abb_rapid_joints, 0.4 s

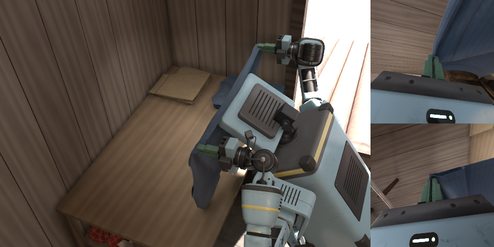R joints 165 60 -44 130 -104 106 -31, 363 -290 490, 100 1 -8, -8 0 -100, 4. L joints 43 106 71 130 87 -83 -33, 353 332 484, 100 2 -9, -9 -1 -100, 3. Torso joints 255. Base. Camera -56 1123 1402, 37 -64 -67, -90 -44 -8
T_ROB_R: MoveAbsJ [164.6,60.2,-43.6,130.4,-104.4,105.7,-31.2], vmax, fine, tool0;
T_ROB_R: g_MoveTo 3.7;
T_ROB_L: MoveAbsJ [43.2,106.4,70.7,130.3,86.8,-83.1,-33.1], vmax, fine, tool0;
T_ROB_L: g_MoveTo 3.4;
Set_torso [255.5];
Set_base [0.0,0.0,0.0];

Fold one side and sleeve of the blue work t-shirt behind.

T_ROB_R: MoveAbsJ [166.5,59.1,-42.9,129.6,-107.9,105.1,-32.4], vmax, fine, tool0;
T_ROB_R: g_MoveTo 1.6;
T_ROB_L: MoveAbsJ [44.3,106.6,71.4,129.3,84.0,-80.7,-33.4], vmax, fine, tool0;
T_ROB_L: g_MoveTo 0.7;
Set_base [-0.1,-0.2,0.0];
